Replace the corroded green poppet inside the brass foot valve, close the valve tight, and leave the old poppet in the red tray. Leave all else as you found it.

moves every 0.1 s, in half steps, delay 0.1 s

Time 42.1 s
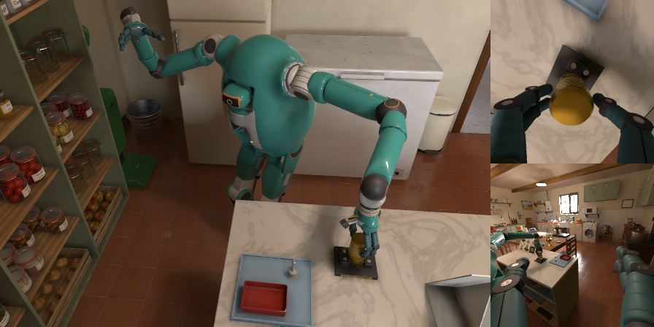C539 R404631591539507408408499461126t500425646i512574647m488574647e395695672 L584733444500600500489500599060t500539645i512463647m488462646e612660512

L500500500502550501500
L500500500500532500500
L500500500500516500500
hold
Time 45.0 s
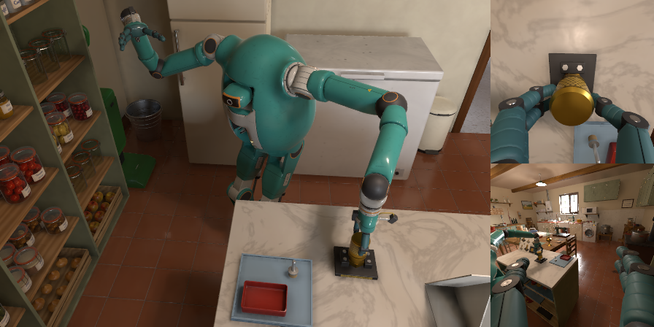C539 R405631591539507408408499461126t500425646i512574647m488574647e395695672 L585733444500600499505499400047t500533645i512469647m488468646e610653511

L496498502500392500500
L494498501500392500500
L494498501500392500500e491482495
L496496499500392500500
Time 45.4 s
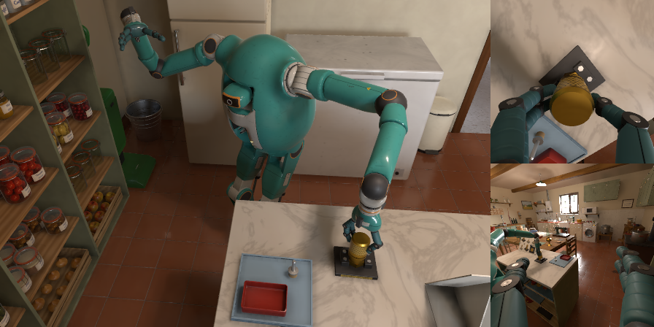C539 R404631591539507408408499461126t500425646i512574647m488574647e395695672 L585733444500600500577500436047t500533645i512469647m488468646e609650511

L496496499500392500500
L496498499500392500500
L497498497497392500500
L498496499498396499500
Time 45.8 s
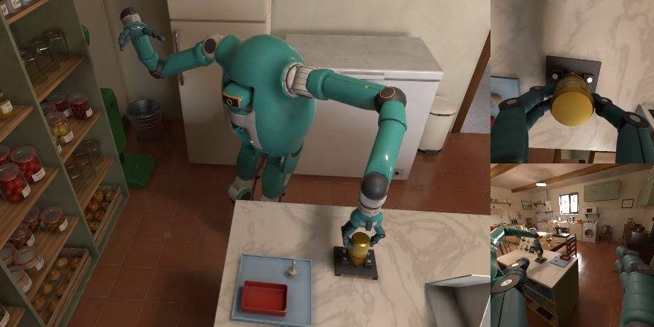C539 R404631591539507408408499461126t500425646i512574647m488574647e395695672 L585733444500600500599500513047t500533645i512469646m488468646e608648510

L498496499500410500500
L498498499500428500500
L498498499498450499500
L500498497498468499500
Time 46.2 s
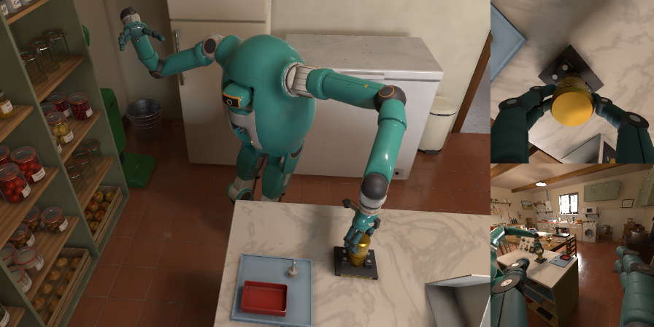C539 R404631591539507408408499461126t500425646i512574647m488574647e395695672 L584733444500600500572500569047t500533645i512469646m488468646e607647510

L500498497500484500500
hold
hold
Lt500491499i500507499m500507499
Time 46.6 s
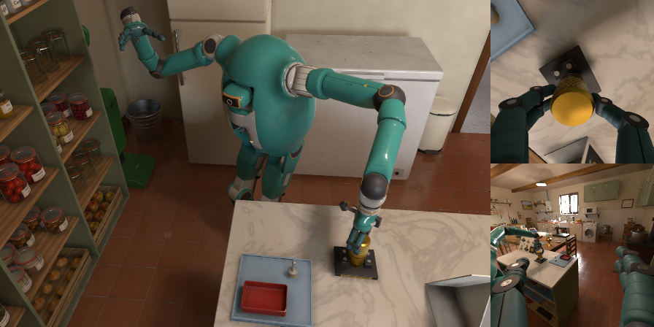C539 R404631591539507408408499461126t500425646i512574647m488574647e395695672 L584733444500600500565499576047t500533645i512469646m488468646e607647510

L500498500500504500500t500499500i500500501m500500501
L500498500500520500500t500501500i500498500m500498500
L500498500500540500500t500502500i500497500m500497500
L500500500500558500500t500503499i500496499m500496499e500498500
L500500500502576501500t500503500
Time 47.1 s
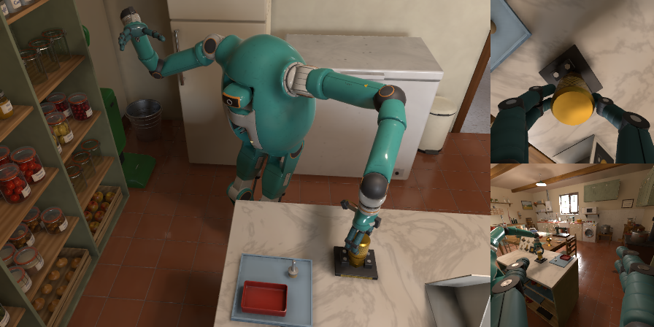C539 R404631591539507408408499461126t500425646i512574647m488574647e395695672 L584732444500600500579500561053t500536646i512467647m488466647e608647510

L500500500502592501500t500503500
L500502500500602500500m500499500
L502502501500606500500t500501500i500498500
L502500501502608501500t500499500
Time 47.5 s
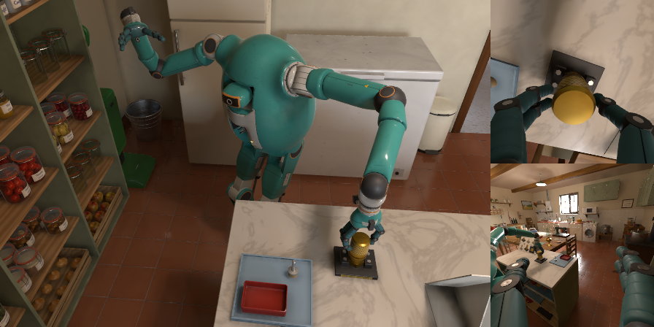C539 R404631591539507408408499461126t500425646i512574647m488574647e395695672 L584733444500600500600500494058t500539645i512464646m488463646e609649510

L500500500502608501500t500499500
L500500500500608500500
L500500500500608500500
L500500500502608501500
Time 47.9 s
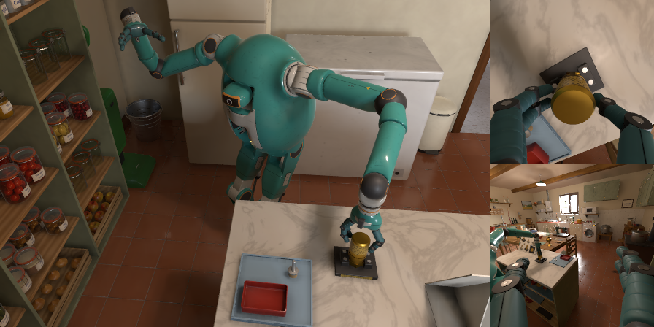C539 R404631591539507408408499461126t500425646i512574647m488574647e395695672 L584732444500600500563500422058t500538645i512463646m488463646e610652511

L500500500502608501500e502504501
L500500500500608500500
L500500500500608500500
L500500500502608501500
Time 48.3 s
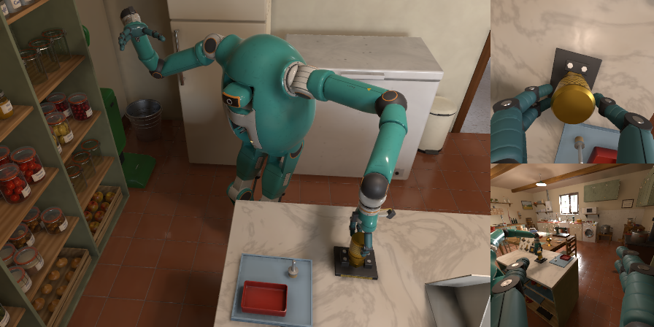C539 R404631591539507408408499461126t500425646i512574647m488574647e395695672 L584732444500600500485500401058t500538645i512463646m488463646e610654511

L500500500502606501500
L500500500502608501500
L500500500499608502500
L500500500499608502500
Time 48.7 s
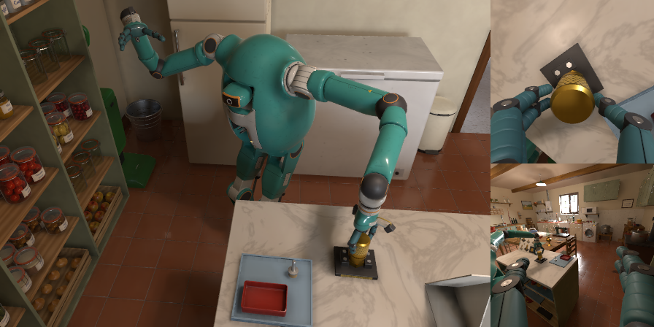C539 R404631591539507408408499461126t500425646i512574647m488574647e395695672 L585732444500600500417500443058t500538645i512463646m488463646e611656512

L500500500502608501500
L500500500502608501500
L500500500500608500500
L500500500500608500500
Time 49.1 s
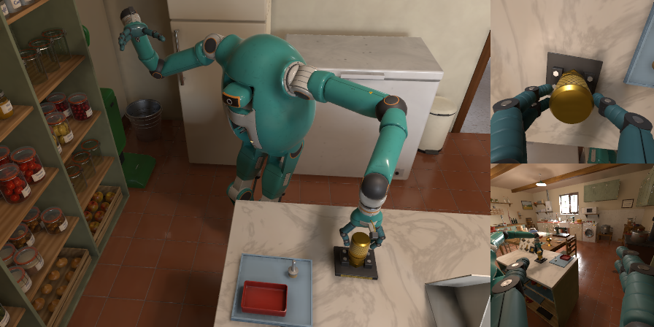C539 R404631591539507408408499461126t500425646i512574647m488574647e395695672 L585733444500600500403500522058t500538645i512463646m488463646e612658512

L500500500502608501500
L500500500502606501500
L500500500500606500500
L500500500499604502500
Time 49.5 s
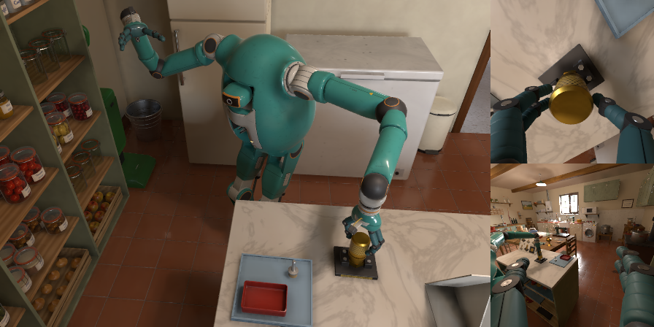C539 R404631591539507408408499461126t500425646i512574647m488574647e395695672 L585732444500600500450500587058t500538645i512463646m488463646e612660512

L500500500502590501500
L500500500502572501500
L500500500500550500500
L500500500500532500500
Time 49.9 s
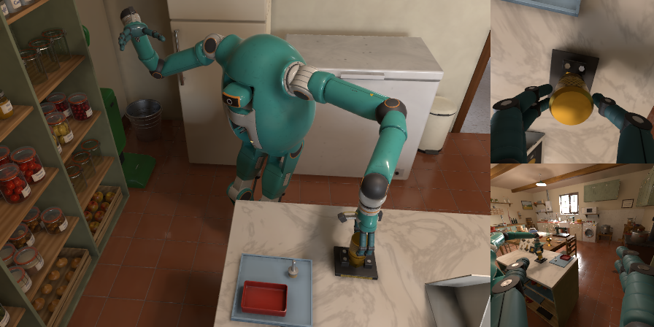C539 R404631591539507408408499461126t500425646i512574647m488574647e395695672 L585732444500600500511500599058t500538645i512463646m488463646e612660512

L500500500500516500500
hold
hold
Lt500496500i500504500m500504500
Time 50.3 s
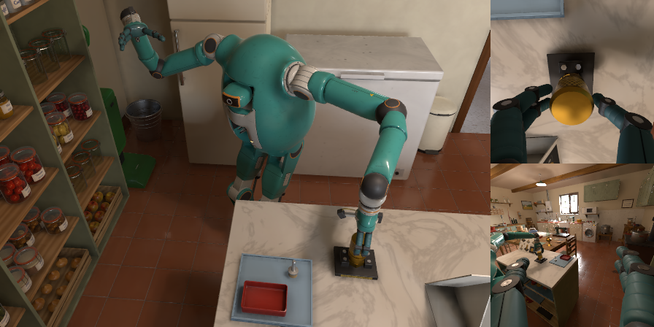C539 R404631591539507408408499461126t500425646i512574647m488574647e395695672 L585732444500600500521500598058t500538645i512463646m488463646e612661512

L500500500500498500500t500495500i500505500m500505500
Lt500495500
L500500500500494500500t500495500i500505500m500505500
L500500500500480500500t500488498i500508499m500509499
L500500500500462500500t500476493i500518496m500518496
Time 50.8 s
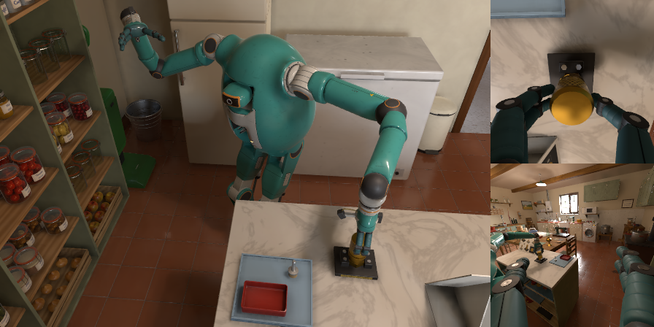C539 R404631591539507408408499461126t500425646i512574647m488574647e395695672 L585732444500600500517500599050t500534646i512467646m488467646e612660512

L500500500500442500500t500469489i500523494m500523494
L500500500500426500500t500474491i500520495m500520495
L500498500498410499500t500476492
L500498500500398497500t500479494i500517496m500518496
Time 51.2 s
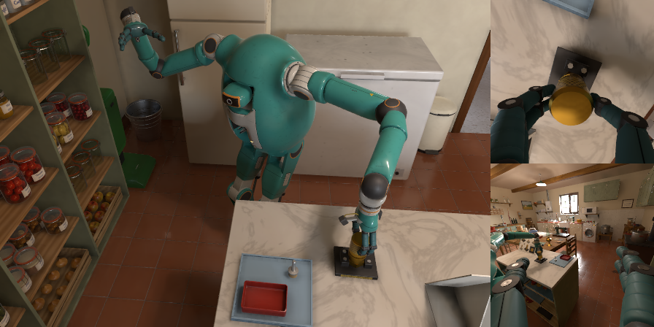C539 R404631591539507408408499461126t500425646i512574647m488574647e395695672 L584732444500600500469500595047t500532645i512468646m488468646e612660512

L500498500500392500500t500481495i500516497m500516497
L502498501500392500500t500482495i500515497m500515497
L500498503500392500500t500483496i500514497
L500500503500392500500m500514497
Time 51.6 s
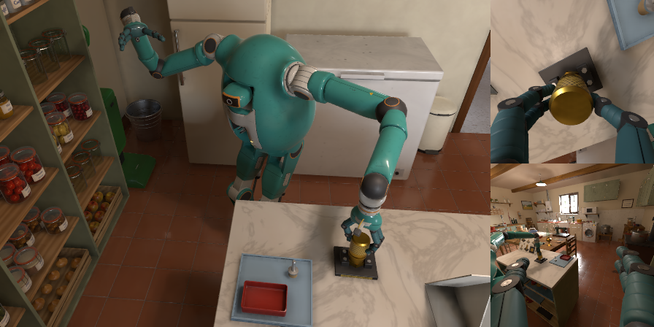C539 R404631591539507408408499461126t500425646i512574647m488574647e395695672 L584732444500600500409500543047t500532645i512468646m488468647e612658512

L500498503501392498500t500484496i500514497e496482499
L500498503501392498500
L500498503500392497500i500513497
L499498504500392500500
